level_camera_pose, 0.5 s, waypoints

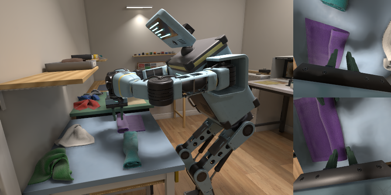R -200 334 1014, 5 98 -22, -98 0 -19, 28. L -172 334 873, -1 99 11, -98 1 -19, 28. Base. Camera 1162, -1 25 97, 100 5 0
R450584503505598478402500481028 L457583468499599511402501481028 B500500500

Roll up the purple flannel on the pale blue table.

R446585503523596482404520481028 L454586467518597515404521481028
